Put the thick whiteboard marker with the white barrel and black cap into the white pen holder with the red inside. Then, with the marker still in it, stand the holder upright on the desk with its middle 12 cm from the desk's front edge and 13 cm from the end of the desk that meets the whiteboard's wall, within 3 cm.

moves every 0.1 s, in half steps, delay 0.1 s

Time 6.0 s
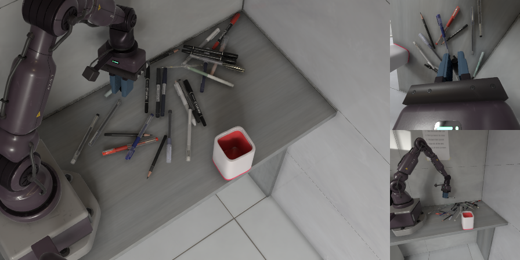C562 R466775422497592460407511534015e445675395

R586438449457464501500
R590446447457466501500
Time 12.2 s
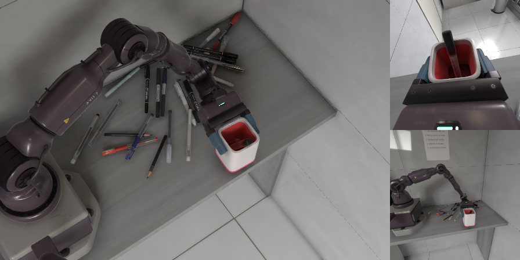C562 R531790399554531421417500444076e469715411

R549498576500466500500
R549496578500466500500
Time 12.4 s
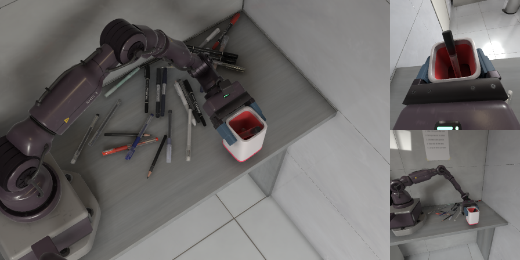C562 R537790408563531429425500434076e468717412

R549498578500464500500
R549500578500464500500
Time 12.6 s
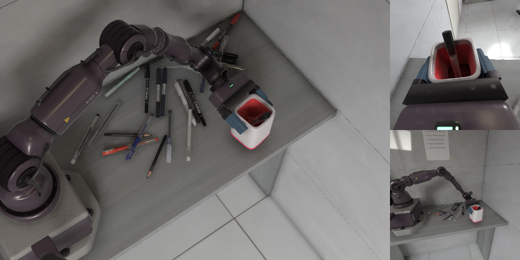C562 R541789414569531435432500427076e468718413

R549502578500464500500
R546504577502466499500
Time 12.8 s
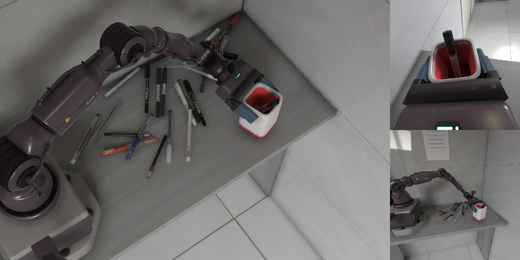C562 R548790425579531448445500417076e467723414

R540510567502472499500
R529516552500478500500
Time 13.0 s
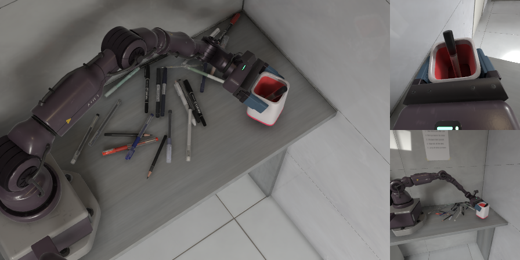C562 R552791432585531456454500411076e468728415

R519520533500486500500
R511522515
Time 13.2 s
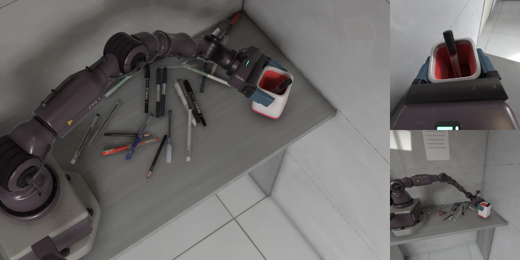C562 R554793436587531461459500409076e468732415

R505516504
R501508502
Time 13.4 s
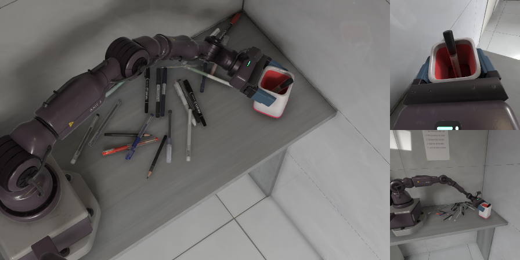C562 R555795437587531462460500408076e469734415

R500504500
hold
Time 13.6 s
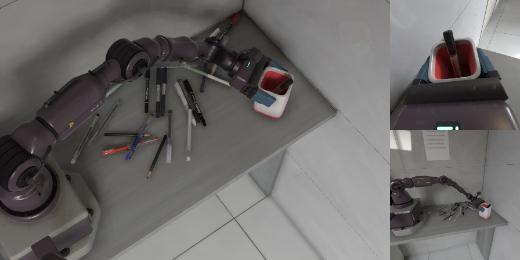C562 R555795437587531462460500409076e469735415

hold
R500500500500500500518
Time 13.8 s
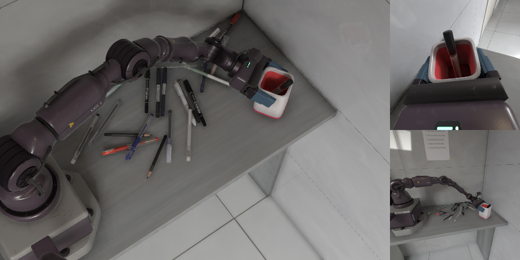C562 R555795437587531462460500409076e469735415

hold
hold
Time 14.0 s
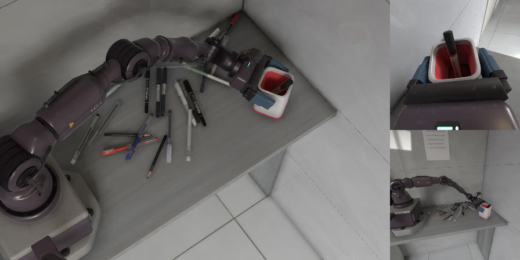C562 R555795437587531462460500409094e469735415

hold
R498498501
R489490504
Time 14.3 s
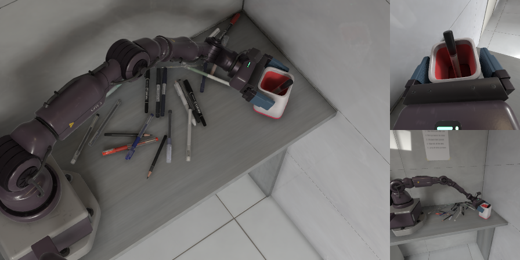C562 R555795437587531462460500409094e469735415

R476480511
R458460519e483448510
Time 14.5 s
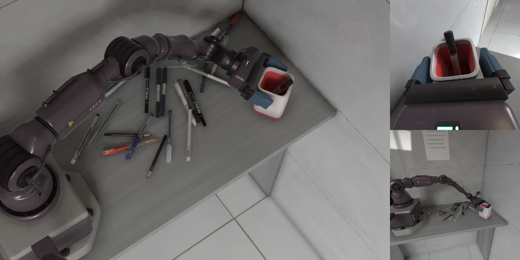C562 R552793438587531462460500408094e467732416

R445442524
R447426523
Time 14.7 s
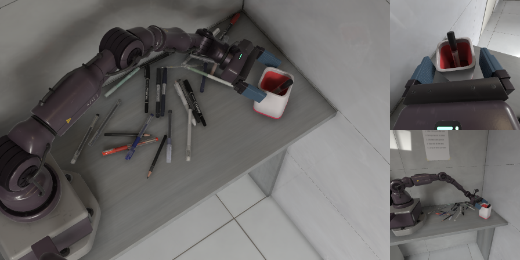C562 R546787441587531462460500408094e464724417

R453422519
R467432514
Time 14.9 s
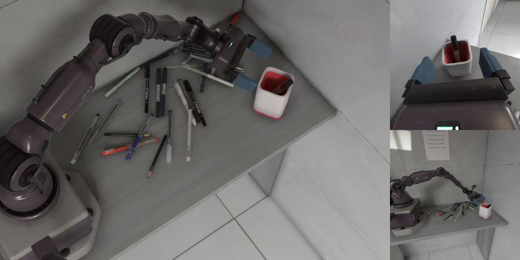C562 R541778443587531462460500408094e461715417

R482450508
R493474504
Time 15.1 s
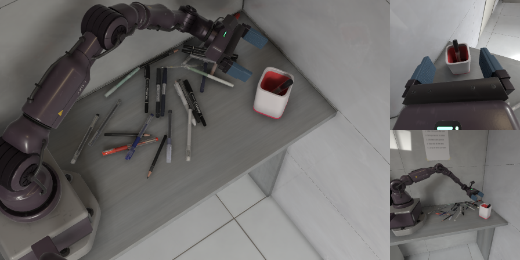C562 R539772444587531462460500408094e459710417

R498492501
hold
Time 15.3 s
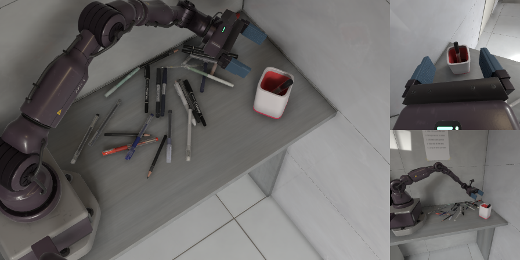C562 R538771444587531462460500408094e459710417

hold
hold
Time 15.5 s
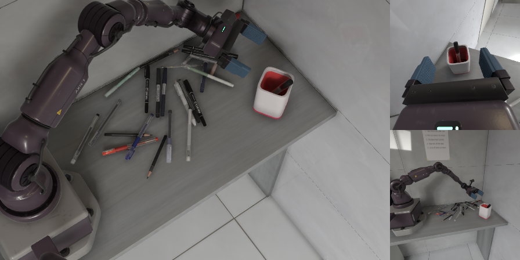C562 R538771444587531462460500408094e459710417

hold
hold
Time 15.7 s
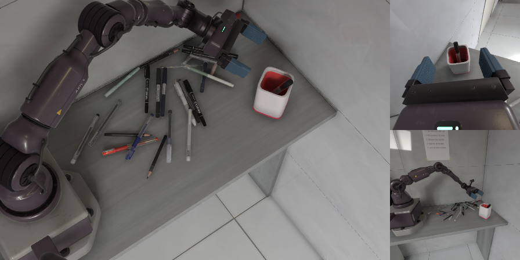C562 R539771444587531462460500409094e459710417

hold
hold
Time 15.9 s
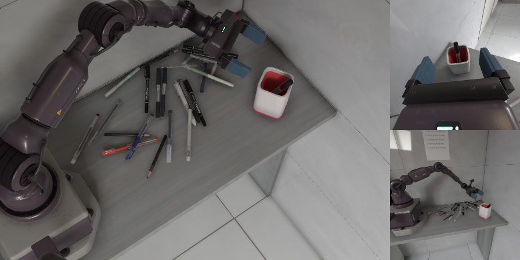C562 R539771444587531462460500409094e459710417

hold
hold
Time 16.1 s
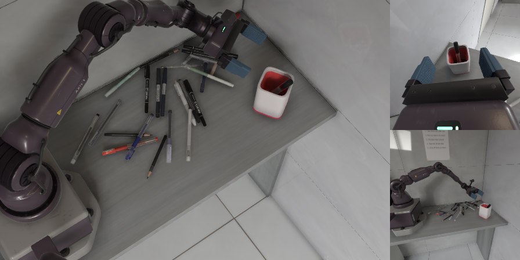C562 R539771444587531462460500409094e459710417

done
